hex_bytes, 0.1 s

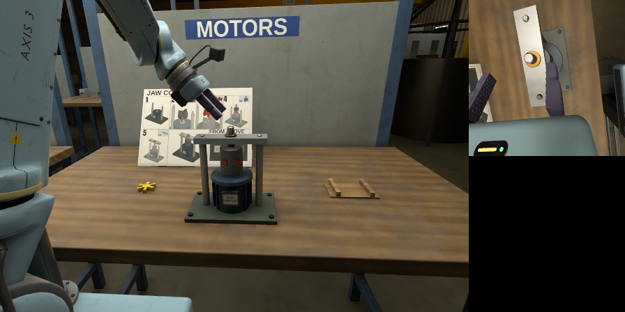R -42 109 579, 66 75 -4, -8 1 -100, 72. Base. Camera 364, -1 34 94, 100 2 0

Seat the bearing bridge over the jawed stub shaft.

82380F79D80080080000E800800800
